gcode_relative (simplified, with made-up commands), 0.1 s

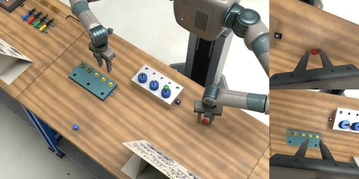R 553 -240 162, 0 0 -100, 0 100 0, 48. L 440 302 26, 0 1 -100, -47 88 1, 46. Base. Camera 1227 569 1701, -37 -34 -86, -62 78 -4

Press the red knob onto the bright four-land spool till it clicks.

T2 G91 G1 X0.0 Y0.0 Z-0.7 A0.0 B0.0 C0.0 S5.9
